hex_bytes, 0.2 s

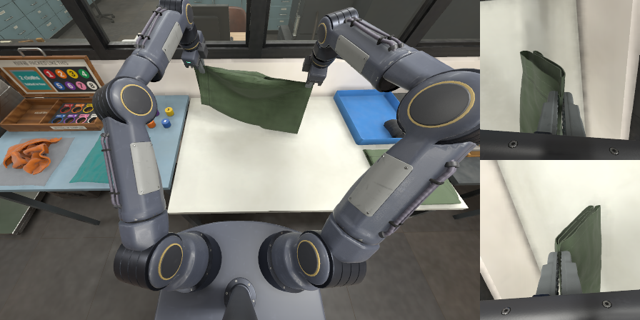R 256 390 579, 9 91 39, -21 40 -89, 3. L -151 389 673, 9 91 39, 21 -40 89, 5. Base. Head 0 58. Camera 1473, 0 85 53, 100 0 0

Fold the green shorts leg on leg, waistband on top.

8537BA810824805830FFF7B28978317D57FB834FA6800800800800800
